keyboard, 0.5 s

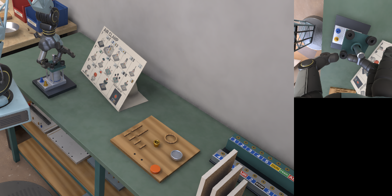R -390 1022 1532, 0 100 -1, 57 0 82, 22, tips 0 -23 158, 30 124 158, 0 22 160, -30 124 157. Camera 1187, 6 61 79, 100 -10 0

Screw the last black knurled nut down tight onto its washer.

> d1 w1 e8 x8 thumb 0 5 0 middle 0 -2 0
